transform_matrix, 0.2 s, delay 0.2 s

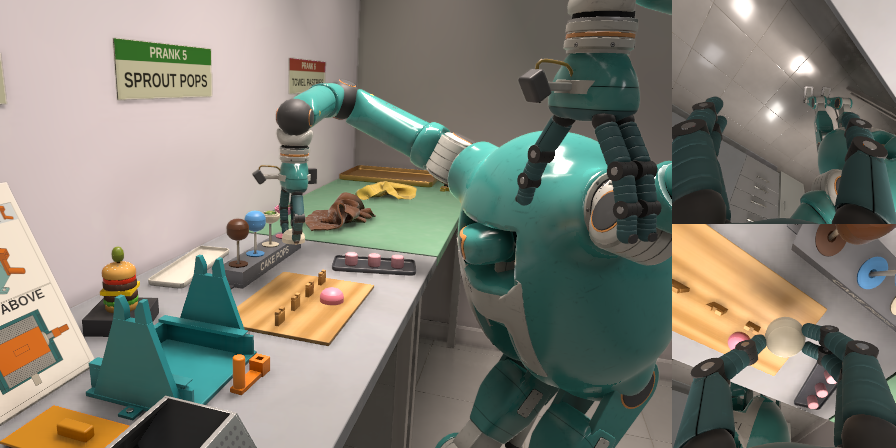R 451 -239 975, 0 0 -100, -8 -100 0, 38, tips 0 -28 145, 12 27 146, -12 27 146. L 345 398 1166, 0 0 -100, 0 -100 0, 126, tips 0 75 145, 12 -74 147, -12 -74 147. Base. Camera 758 812 1283, -35 -90 -26, -94 35 3
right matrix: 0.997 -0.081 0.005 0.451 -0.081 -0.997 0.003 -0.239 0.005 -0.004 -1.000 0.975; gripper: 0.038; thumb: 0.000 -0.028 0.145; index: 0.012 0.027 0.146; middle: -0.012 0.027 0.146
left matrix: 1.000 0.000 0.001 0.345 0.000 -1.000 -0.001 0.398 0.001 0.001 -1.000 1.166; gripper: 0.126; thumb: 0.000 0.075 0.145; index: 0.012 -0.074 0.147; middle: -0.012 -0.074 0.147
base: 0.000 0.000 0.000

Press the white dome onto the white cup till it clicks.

right matrix: 0.997 -0.081 0.002 0.438 -0.081 -0.997 -0.002 -0.338 0.002 0.002 -1.000 1.008; gripper: 0.023; thumb: 0.000 -0.018 0.142; index: 0.012 0.020 0.144; middle: -0.012 0.019 0.144
left matrix: 1.000 0.000 0.000 0.345 0.000 -1.000 0.000 0.398 0.000 0.000 -1.000 1.166
